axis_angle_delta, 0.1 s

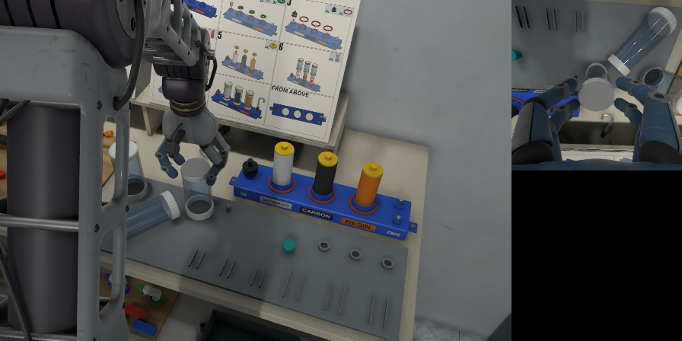R 822 127 133, 0 0 -100, -8 100 0, 55, tips 18 -36 147, 18 36 146, -18 36 147, -18 -36 146. Camera 287 -162 748, 66 21 -72, 32 -95 2

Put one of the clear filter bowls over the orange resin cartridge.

position: 0.0 0.0 0.0; gripper: 4.7; thumb: 0.0 0.5 0.0; index: 0.0 -0.5 0.0; middle: 0.0 -0.5 0.0; ring: 0.0 0.5 0.0
